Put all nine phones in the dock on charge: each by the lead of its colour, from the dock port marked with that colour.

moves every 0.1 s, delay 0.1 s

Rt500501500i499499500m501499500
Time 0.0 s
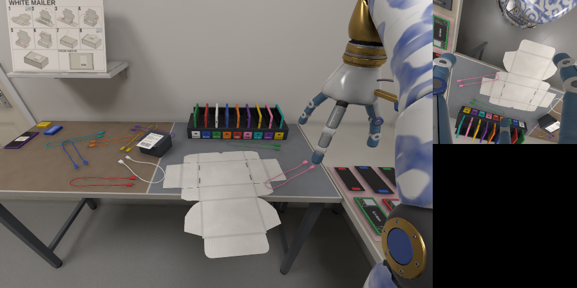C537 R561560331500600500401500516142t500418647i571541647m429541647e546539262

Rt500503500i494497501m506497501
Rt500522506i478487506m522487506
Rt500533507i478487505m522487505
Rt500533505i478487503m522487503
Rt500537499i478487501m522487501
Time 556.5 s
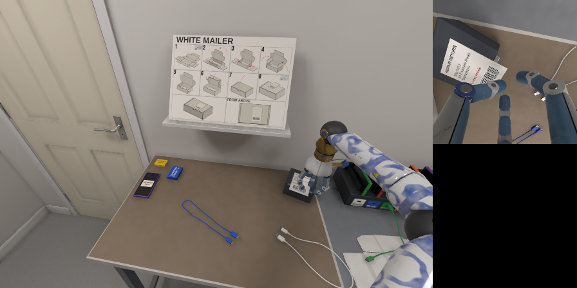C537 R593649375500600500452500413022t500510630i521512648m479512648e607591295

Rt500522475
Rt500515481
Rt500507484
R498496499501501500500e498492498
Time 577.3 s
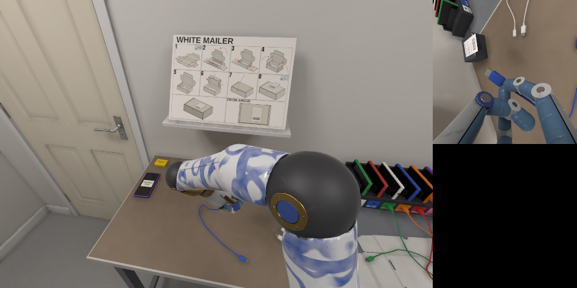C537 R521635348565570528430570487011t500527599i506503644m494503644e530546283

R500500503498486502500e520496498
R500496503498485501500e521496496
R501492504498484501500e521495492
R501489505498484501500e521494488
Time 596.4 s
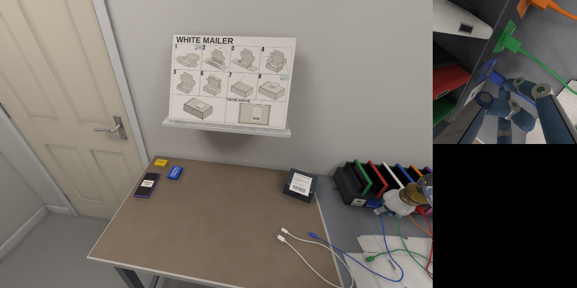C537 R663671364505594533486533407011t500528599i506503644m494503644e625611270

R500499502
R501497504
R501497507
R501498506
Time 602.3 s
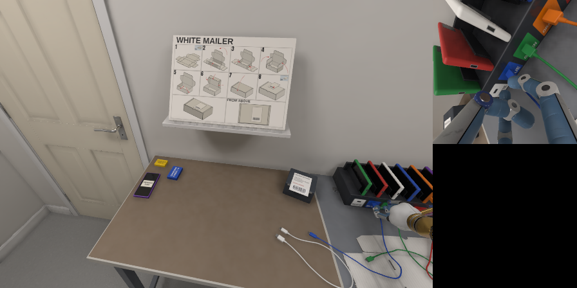C537 R661662361512559580492581442023t500528602i513507646m487508646e627625233

R474495487497484499500t500500499
R471500488496482499500
R469502487496482498500t500500501
R468503487495482498500t500500501
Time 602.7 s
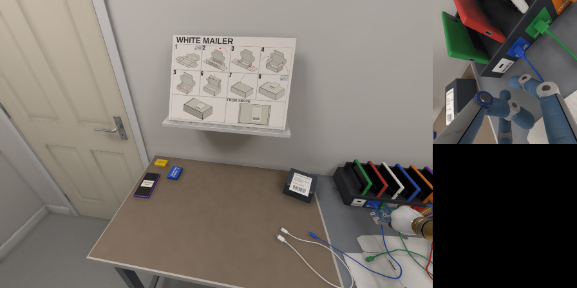C537 R650661355495562578508578438023t500528601i513508646m487508646e626628229

R469504488495482499500
R469505488495482499500
R469505488495482499500
R468504488495481499500
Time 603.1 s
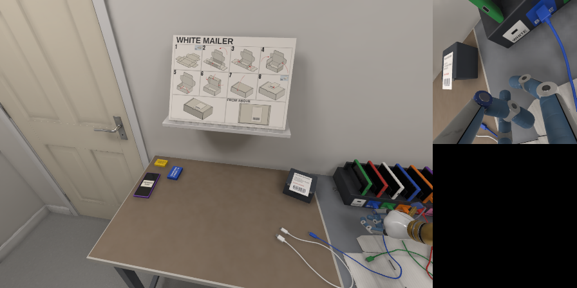C537 R636663349478568570526573437023t500528602i513508646m487508646e626629228

R468504488496481499500
R468504488495481498500
R469504488495482498500
R469505488495482499500e502500508
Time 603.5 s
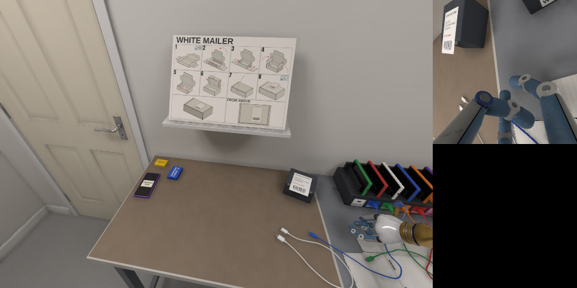C537 R620665343461574556547568443023t500528602i513508646m487508646e626628229

R469505488495482499500e502501509
R469507489495483499500e502501510
R472509490496484499500
R478509492497487499500
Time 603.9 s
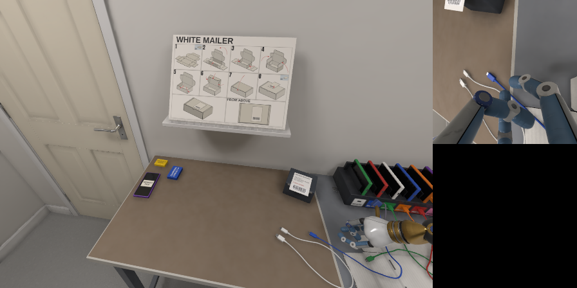C537 R608667338452577541560563451023t500528602i513508646m487508646e627629232

R486506494498491499500
R493503497
hold
hold
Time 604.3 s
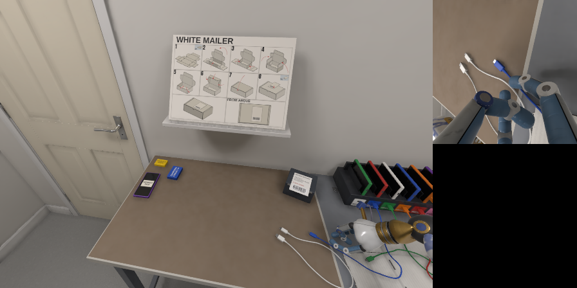C537 R603669335449579534566562456023t500528602i513508646m487508646e627629233

R495502504498502499500
R490505507497503497500
R486510510497504496500
R486512510498504497500
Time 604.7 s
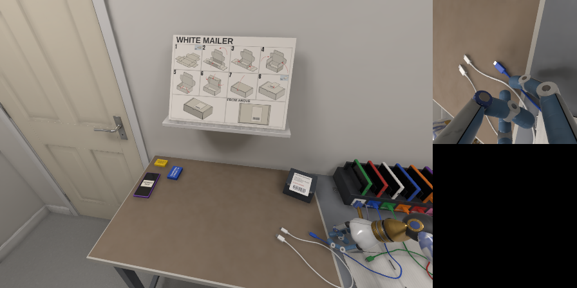C537 R601671337452581533566559453023t500528602i513508646m487508646e627627236

R490512507499503498500
R495510503
R497509502500501499500
R498508502
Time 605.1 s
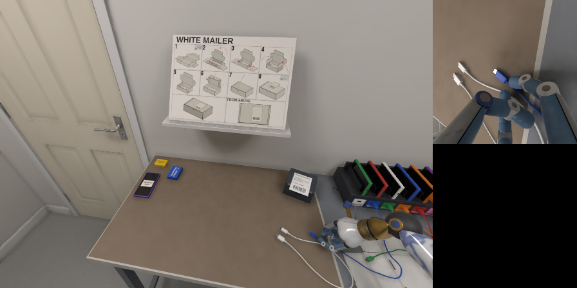C537 R597677340456583534566556449023t500528602i513508646m487508646e628627238

R498505501500500500500
hold
R500501500i501501501m499501501
Ri501502502m499501502
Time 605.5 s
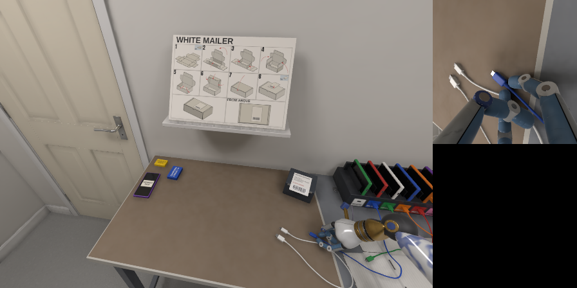C537 R596678340456583534566556449022t500528602i513507646m487507646e628627238

Rm499502502
R498499502i501503503m498503503
R497498503i502504502m497504502
R497500502i503504502m497504502
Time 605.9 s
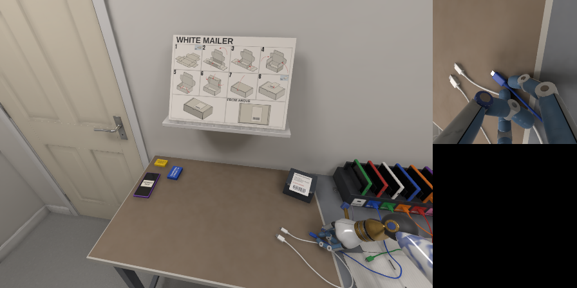C537 R596677341456583534566556449023t500528602i513508647m487508647e628627239

R499503501
R500504500
Rt500499498i501499499m500499499
R499503501i501500498m500500498
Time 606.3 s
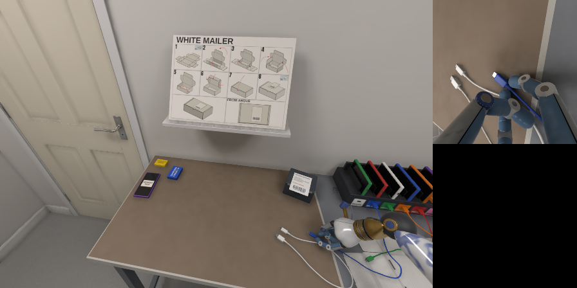C537 R596678341456583534566556449023t500528602i513507647m487507647e628627239

Ri502501498
Ri492496497m509496497
Rt500501501i490496496m511496495
Ri491496497
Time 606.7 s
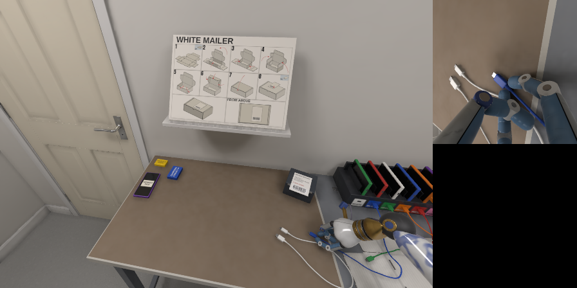C537 R596678341456583534566556449014t500527601i508504644m493504644e628627239

Ri492496496m509495495
Rt500499498i491496496
hold
Rt500499498i491499497m509498496
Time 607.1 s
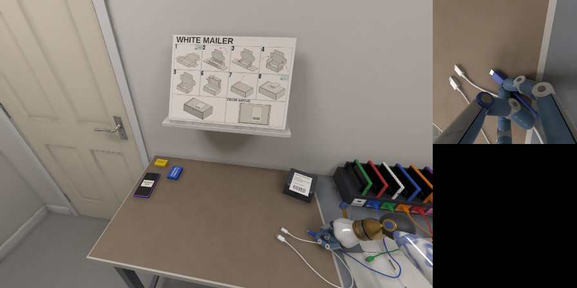C537 R596678341456583534566556449011t500528600i507501643m494501643e628627239

hold
Ri492500496
Rt500500501
hold
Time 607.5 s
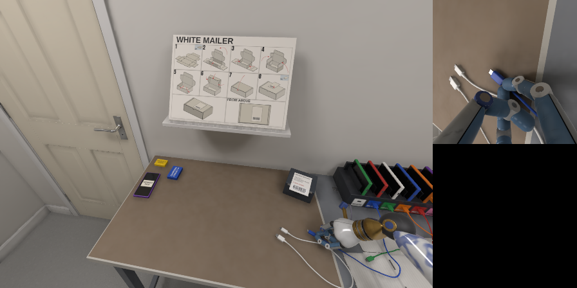C537 R596678341456583534566556449011t500527599i507501644m494501644e628627239

hold
R500497500t500501503
R500494500t500501502e500500500
R500490500t500500499e500499501
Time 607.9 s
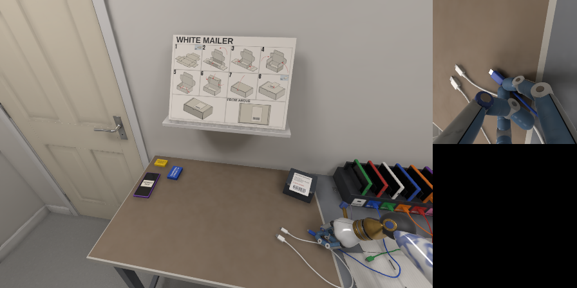C537 R596677341456583534566556449011t500528602i507501644m494501644e628627239

R500487500t500499497
R499489500
R499492500t500500499
hold
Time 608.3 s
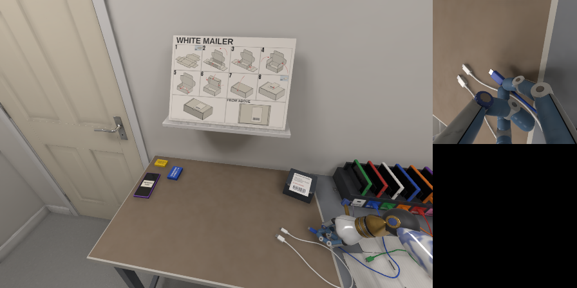C537 R596673341456583534566556449011t500527599i507501644m494501644e628626239

hold
hold
R500496500
R500492500
R500485500
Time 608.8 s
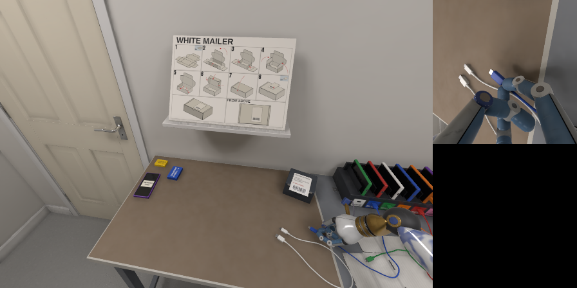C537 R596672341456583534566556449011t500527599i507501644m494501644e628625239

R500480500
R500480500
R500484500
R500490500
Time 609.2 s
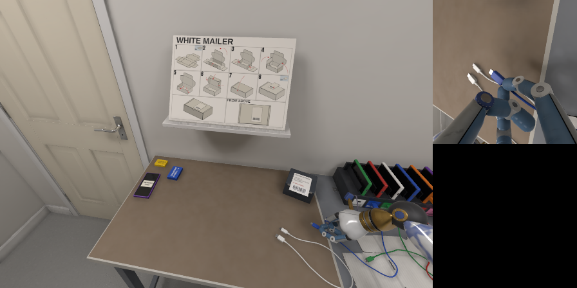C537 R596664341456583534566556449011t500528599i507501644m494501644e628620239

R500497500
hold
hold
R501500500
R509501502501504499500e500505497
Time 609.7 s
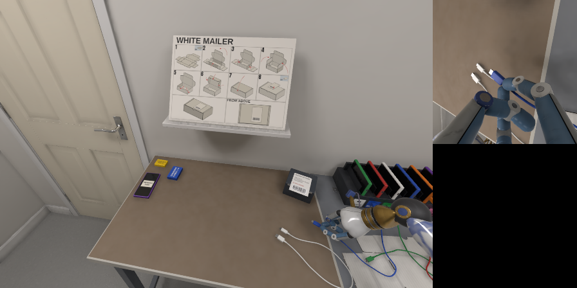C537 R596663341456583534566556449011t500528599i507501644m494501644e628620239

R529504507504512496500e499509489
R557506510508523492500
R582504510511533488500e496505473
R599497505511539483500e495500474
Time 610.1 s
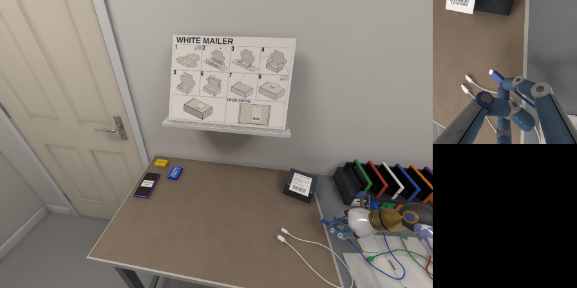C537 R613664345472583549557555439011t500528599i507501644m494501644e627622232

R605489498510540480500e495490479
R604479491507539478500e496478487
R599471484504536478500e498474498
R588465480502530479500e498471502
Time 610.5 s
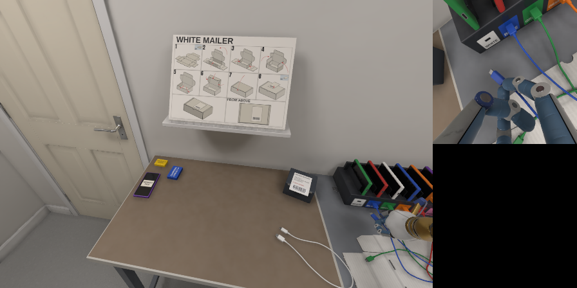C537 R658658344526576559531552420011t500528599i507501644m494501644e625615227

R567468480501522483500
R538479487500513490500
R514491495500506495500
R503498500
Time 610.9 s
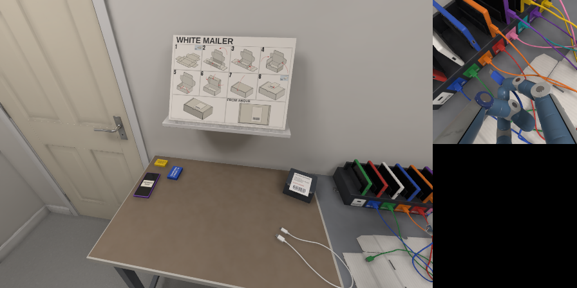C537 R683648337554568550518548414011t500527599i507501644m494501644e625609228

hold
hold
R500500501499500496500
R500501503498500492500
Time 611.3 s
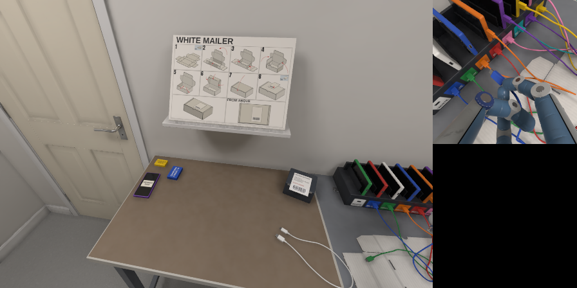C537 R683648337556567549518548414011t500528599i507501644m494501644e625609228

R500503506498500488500
R500504508498500484500
R500504508498500482500
R500505508497500481500
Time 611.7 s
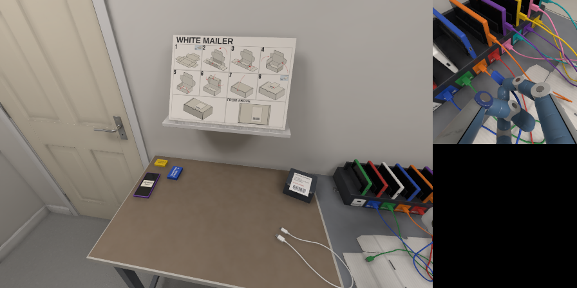C537 R684649340570554547528539413011t500528599i507501644m494501644e626610231

R500505509497500481500e504515510
R500505509497500481500e504518511
R500505509497500481500
R501505508498500481500
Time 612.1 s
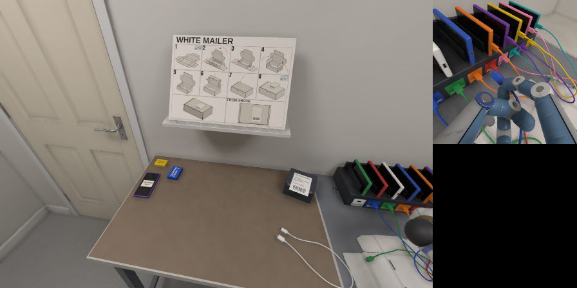C537 R684650343581537545537528411011t500528599i507501644m494501644e627616235

R501504508498500481500
R501505508497501481500
R501505509497501481500
R501505508498500482500
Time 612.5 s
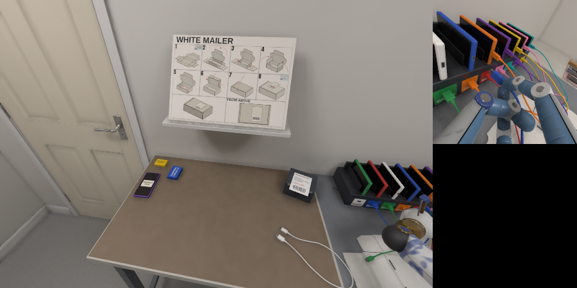C537 R685652347589512544542512410011t500528599i507501644m494501644e628622241

R501503506498500485500e500516509
R501502504499500490500e500512507
R500502502499500495500
R500501501500500498500
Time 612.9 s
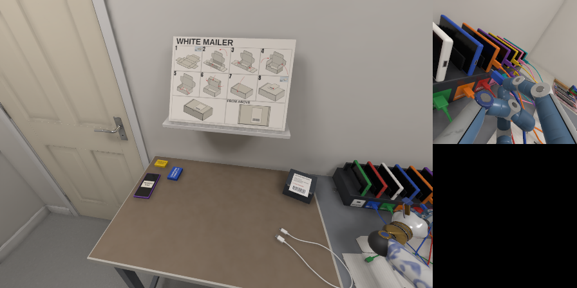C537 R685653349590499544544503410011t500527599i507501644m494501644e628627245

hold
R500500500
hold
R500500502
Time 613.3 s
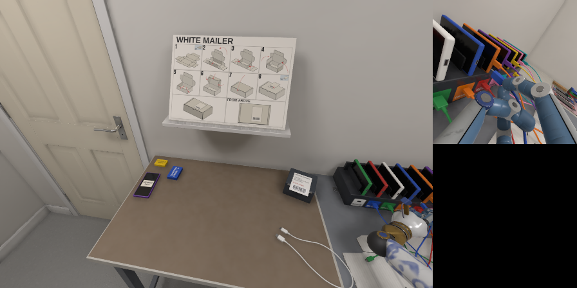C537 R685652349590498544544503410011t500528599i507501644m494501644e628627245

R501501506
R502502511
R502503513
R501503511
